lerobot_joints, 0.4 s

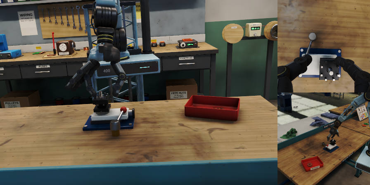R joints 0 13 -6 131 -13 15 107, 613 -72 142, 36 -11 -93, -18 -98 5, 57, tips 0 -42 176, 30 125 157, 0 39 178, -30 125 156. Torso joints 491. Base. Camera 1552 -54 410, -95 11 -29, 13 99 -6
{"j1.pos": -0.2, "j2.pos": 13.0, "j3.pos": -5.8, "j4.pos": 131.4, "j5.pos": -13.1, "j6.pos": 14.7, "j7.pos": 106.9, "grip.pos": 37, "thumb_x.pos": 0.0, "thumb_y.pos": -41.5, "thumb_z.pos": 175.8, "index_x.pos": 30.3, "index_y.pos": 124.6, "index_z.pos": 156.7, "middle_x.pos": 0.0, "middle_y.pos": 38.8, "middle_z.pos": 178.3, "ring_x.pos": -30.3, "ring_y.pos": 125.0, "ring_z.pos": 156.5, "t1.pos": 491.4, "forward.pos": 0.0, "left.pos": 0.0, "turn_left.pos": 0.0}

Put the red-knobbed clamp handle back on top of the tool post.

{"j1.pos": -5.9, "j2.pos": 22.8, "j3.pos": -8.7, "j4.pos": 124.9, "j5.pos": -18.1, "j6.pos": 9.6, "j7.pos": 115.3, "grip.pos": 33, "thumb_x.pos": 0.0, "thumb_y.pos": -39.3, "thumb_z.pos": 176.4, "index_x.pos": 30.3, "index_y.pos": 124.6, "index_z.pos": 157.7, "middle_x.pos": 0.0, "middle_y.pos": 36.5, "middle_z.pos": 178.3, "ring_x.pos": -30.3, "ring_y.pos": 125.1, "ring_z.pos": 156.5, "t1.pos": 491.8, "forward.pos": 0.0, "left.pos": 0.0, "turn_left.pos": 0.0}
